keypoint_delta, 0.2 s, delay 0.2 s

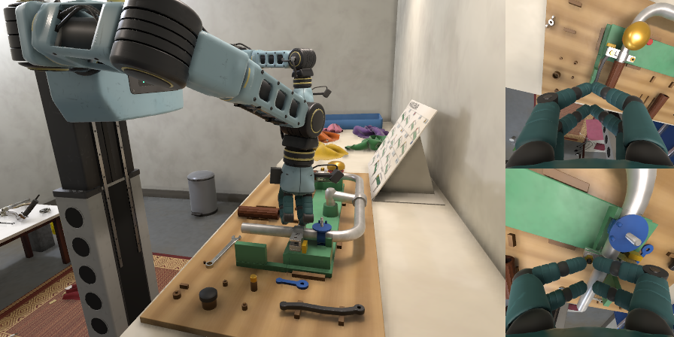R 65 292 596, -11 99 -1, 2 -1 -100, 6, tips 19 -11 109, 19 11 109, -19 11 109, -19 -11 109. L 158 159 1042, 0 100 0, -5 0 -100, 0, tips 19 8 128, 19 -4 126, -19 -5 127, -19 7 127. Base. Camera 364, -2 26 96, 100 6 0

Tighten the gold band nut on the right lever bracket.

R501499499493500490503501500t500500500i500500500m500500500r500500500 L500500500500500500500500500t500487493i500516489m500517489r500482489 B500500500
